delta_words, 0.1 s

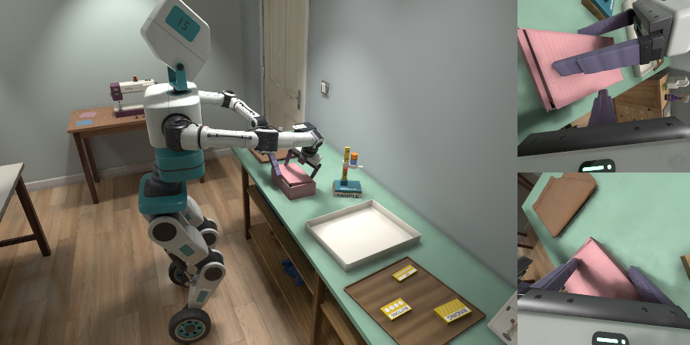R 167 831 1490, -19 85 48, 79 42 -44, 124. L 70 806 1429, 31 71 -63, 20 -70 -68, 0. Base. Camera 896, -1 49 87, 100 2 0

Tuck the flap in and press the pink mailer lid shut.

R down 5 near 1 tipnear 2 close 1 L left 5 up 13 away 3 tipaway 2 tipleft 1 B500500500
